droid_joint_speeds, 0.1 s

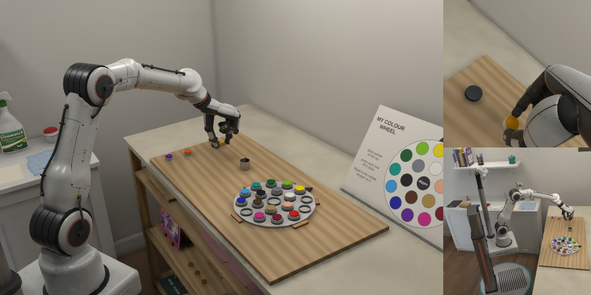R joints -5 23 90 -36 40 30, 764 26 84, 1 0 -100, 95 -32 1, 11, tips 21 43 177, 22 88 178, 9 62 96, -14 58 86, -30 58 77. Torso joints 401. Base. Camera -442 -905 805, 71 55 -44, 58 -81 -7

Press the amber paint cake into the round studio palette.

[0.39, -0.19, 0.27, 0.38, -0.24, -0.50, 1.00, 0.000, 0.000, 0.000, 0.000, 0.000, 0.000, 0.000, 0.000, 0.000, 0.000, 0.000, 0.000, 0.000, 0.000, 0.000, 0.000, 0.000, 0.000, 0.00]
